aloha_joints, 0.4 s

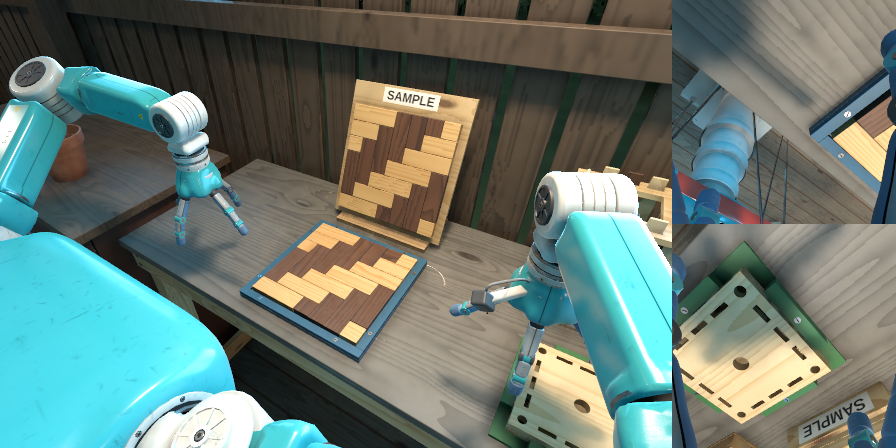R joints 104 103 -82 106 111 -99 21, 392 -468 150, -1 0 -100, 100 8 -1, 126, tips 0 -73 123, 93 0 112, 0 73 123, -95 0 110. L joints 120 56 -83 116 -62 84 82, 369 117 141, 2 0 -100, 100 -2 2, 126, tips 0 72 123, 94 0 110, 0 -73 123, -96 0 109. Torso joints 294. Base. Camera 4 -444 588, 65 46 -60, 55 -83 -4
[2.097, 0.975, -1.451, 2.026, -1.078, 1.462, 1.432, 1.00, 0.000, 0.072, 0.123, 0.094, 0.000, 0.110, 0.000, -0.073, 0.123, -0.096, 0.000, 0.109, 1.815, 1.796, -1.436, 1.842, 1.937, -1.720, 0.368, 1.00, 0.000, -0.073, 0.123, 0.093, 0.000, 0.112, 0.000, 0.073, 0.123, -0.095, 0.000, 0.110, 0.294, 0.000, 0.000, 0.000]

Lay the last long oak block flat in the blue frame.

[2.106, 1.042, -1.442, 2.024, -1.038, 1.510, 1.376, 1.00, 0.000, 0.072, 0.123, 0.097, 0.000, 0.108, 0.000, -0.073, 0.123, -0.095, 0.000, 0.109, 1.818, 1.797, -1.434, 1.842, 1.937, -1.723, 0.369, 1.00, 0.000, -0.073, 0.123, 0.096, 0.000, 0.108, 0.000, 0.072, 0.124, -0.097, 0.000, 0.108, 0.293, 0.000, 0.000, 0.000]
